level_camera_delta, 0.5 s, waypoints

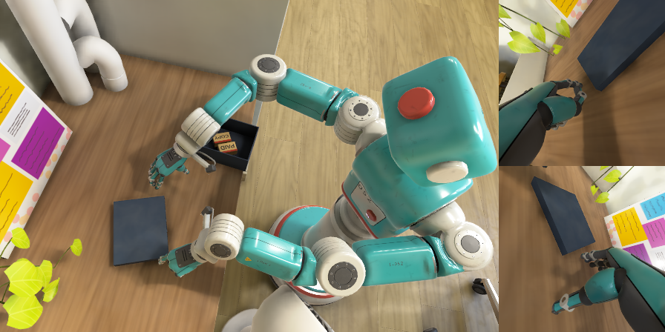R -89 688 322, -1 100 -1, -85 -2 -52, 63, tips 10 -8 81, 14 68 83, 3 70 83, -9 69 80, -19 67 68. L -47 691 138, 0 100 0, 95 0 30, 0, tips 22 -52 62, 19 -73 80, 4 -26 42, -6 -25 39, -15 -25 36. Camera 725, 12 88 47, 99 -13 0

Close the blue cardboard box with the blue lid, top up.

R502523493500499500499t500500500i500502499m500500500r500500500l500500500 L499523507500499500500t500499501m500499500r500500501l500500500
